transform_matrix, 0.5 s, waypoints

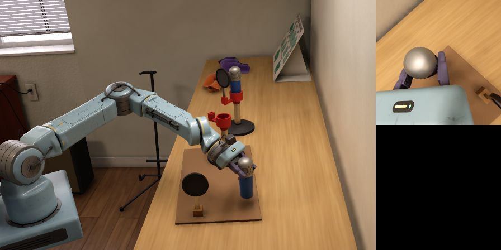R 669 -229 128, 41 -73 -54, -87 -49 0, 45. Base. Camera 167 -1253 851, 29 85 -43, 93 -36 -10
matrix: 0.263 -0.872 0.413 0.669 -0.476 -0.489 -0.730 -0.229 0.839 -0.004 -0.544 0.128; gripper: 0.045
base: 0.000 0.000 0.000

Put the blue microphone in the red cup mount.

matrix: 0.531 -0.507 0.679 0.656 -0.321 -0.862 -0.393 -0.125 0.784 -0.009 -0.621 0.231; gripper: 0.033
